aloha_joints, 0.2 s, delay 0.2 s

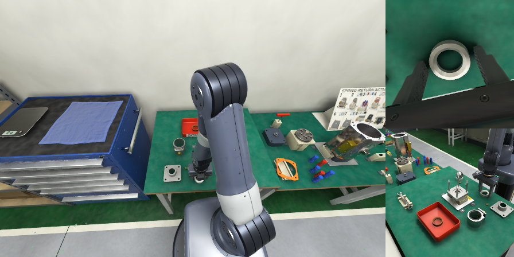R joints -23 42 127 1 10 22, 298 100 18, 1 1 -100, 0 -100 -1, 64. Torso joints 532. Base. Head -3 50. Camera 18 150 753, 64 -3 -77, -5 -100 0
[-0.393, 0.734, 2.217, 0.015, 0.182, 0.378, 0.58, 0.532, 0.000, 0.000, 0.000, -0.052, 0.872]

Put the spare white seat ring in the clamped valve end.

[-0.397, 0.731, 2.217, 0.012, 0.184, 0.385, 0.40, 0.532, 0.000, 0.000, 0.000, -0.050, 0.870]
